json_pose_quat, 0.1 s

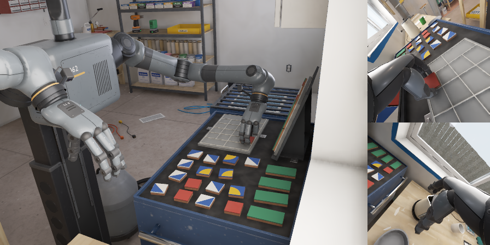R 418 -332 272, 0 0 -100, 100 0 0, 96, tips 17 -13 122, 29 106 123, 6 107 125, -18 107 121. L 550 307 27, -4 -3 -100, 0 100 -3, 41, tips 17 -18 124, 26 -75 125, 6 -75 125, -14 -42 56. Base. Camera 844 -728 597, -43 80 -42, 89 45 -7
{"right": {"position": [0.418, -0.332, 0.272], "rotation": [0.001, -0.706, -0.708, 0.002], "gripper": 0.096, "thumb": [0.017, -0.013, 0.122], "index": [0.029, 0.106, 0.123], "middle": [0.006, 0.107, 0.125], "ring": [-0.018, 0.107, 0.121]}, "left": {"position": [0.550, 0.307, 0.027], "rotation": [0.021, -0.002, -1.000, 0.014], "gripper": 0.041, "thumb": [0.017, -0.018, 0.124], "index": [0.026, -0.075, 0.125], "middle": [0.006, -0.075, 0.125], "ring": [-0.014, -0.042, 0.056]}, "base": [0.000, 0.000, 0.000]}

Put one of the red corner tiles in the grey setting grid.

{"left": {"position": [0.551, 0.307, 0.027], "rotation": [0.021, -0.002, -1.000, 0.015], "gripper": 0.042, "thumb": [0.017, -0.016, 0.124], "index": [0.026, -0.076, 0.125], "middle": [0.006, -0.076, 0.125], "ring": [-0.013, -0.042, 0.056]}}
